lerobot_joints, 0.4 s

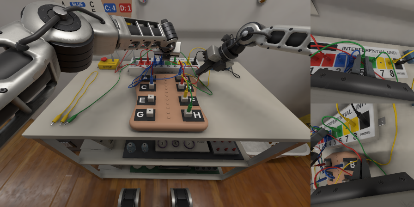R joints 104 48 -108 82 -66 51 24, 588 -204 70, 36 44 -82, 13 -90 -42, 2. L joints 103 -9 -120 44 -101 44 61, 701 -63 98, 76 -12 -64, -16 -99 -1, 10. Torso joints 231. Base. Head 0 46. Camera 120 0 345, 70 0 -72, 0 -100 0
{"right_j1.pos": 104.0, "right_j2.pos": 47.8, "right_j3.pos": -108.4, "right_j4.pos": 81.8, "right_j5.pos": -66.1, "right_j6.pos": 51.3, "right_j7.pos": 24.0, "right_grip.pos": 2, "left_j1.pos": 102.9, "left_j2.pos": -9.4, "left_j3.pos": -120.0, "left_j4.pos": 44.3, "left_j5.pos": -101.2, "left_j6.pos": 43.6, "left_j7.pos": 60.8, "left_grip.pos": 9, "t1.pos": 230.7, "forward.pos": 0.0, "left.pos": 0.0, "turn_left.pos": 0.0, "pan.pos": -0.1, "tilt.pos": 45.9}

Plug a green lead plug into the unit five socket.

{"right_j1.pos": 104.7, "right_j2.pos": 48.7, "right_j3.pos": -108.6, "right_j4.pos": 84.0, "right_j5.pos": -66.8, "right_j6.pos": 51.1, "right_j7.pos": 25.3, "right_grip.pos": 0, "left_j1.pos": 102.9, "left_j2.pos": -9.4, "left_j3.pos": -120.0, "left_j4.pos": 44.3, "left_j5.pos": -101.2, "left_j6.pos": 43.6, "left_j7.pos": 60.8, "left_grip.pos": 0, "t1.pos": 230.7, "forward.pos": 0.0, "left.pos": 0.0, "turn_left.pos": 0.0, "pan.pos": -0.1, "tilt.pos": 45.9}
